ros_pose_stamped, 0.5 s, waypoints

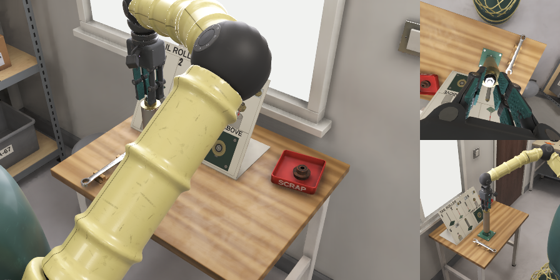R 585 327 286, 0 -1 -100, -32 95 -1, 27. Camera 115 -625 962, 45 65 -62, 83 -56 1
pose: {position: {x: 0.5846, y: 0.3270, z: 0.2865}, orientation: {x: 0.162, y: -0.987, z: 0.003, w: 0.000}}
gripper: {position: 0.0273}

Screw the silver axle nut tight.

pose: {position: {x: 0.5843, y: 0.3263, z: 0.2859}, orientation: {x: 0.626, y: -0.780, z: 0.004, w: 0.002}}
